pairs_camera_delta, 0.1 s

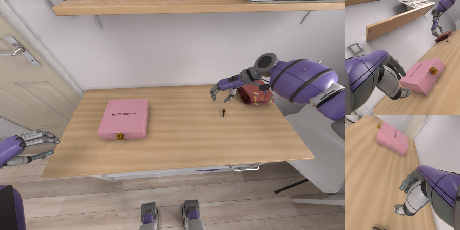R 245 -80 589, 0 57 82, -96 -22 15, 40, tips 15 20 124, 21 74 125, 4 75 125, -13 75 121. L -431 114 410, 33 9 94, -48 87 9, 30, tips 15 -24 124, 21 -70 125, 4 -69 125, -12 -70 122. Base. Head -5 55. Camera 1309, 0 -57 -82

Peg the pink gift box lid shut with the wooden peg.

R: position x=+0 y=+0 z=+0 grip=+1 thumb thumb_x=+0 thumb_y=+0 thumb_z=+0 index index_x=+0 index_y=+1 index_z=+1 middle middle_x=+0 middle_y=+0 middle_z=+0 ring ring_x=+0 ring_y=+0 ring_z=+0 | L: position x=+0 y=+0 z=+0 grip=-1 thumb thumb_x=+0 thumb_y=+0 thumb_z=+0 index index_x=+0 index_y=+0 index_z=+0 middle middle_x=+0 middle_y=+0 middle_z=+0 ring ring_x=+0 ring_y=+0 ring_z=+0 | base forward=+0 left=-21 turn_left=+0.0
